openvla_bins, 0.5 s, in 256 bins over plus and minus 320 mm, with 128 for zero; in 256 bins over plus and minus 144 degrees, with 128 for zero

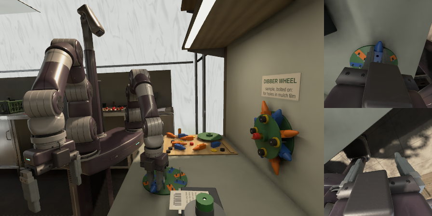R -265 211 405, 5 99 14, -42 15 -89, 94. L -25 288 598, 3 99 15, -90 -3 43, 24. Base. Camera 403, -4 -99 -15

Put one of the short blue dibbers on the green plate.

128 128 128 128 128 128 255 128 130 128 128 128 128 91 128 128 128
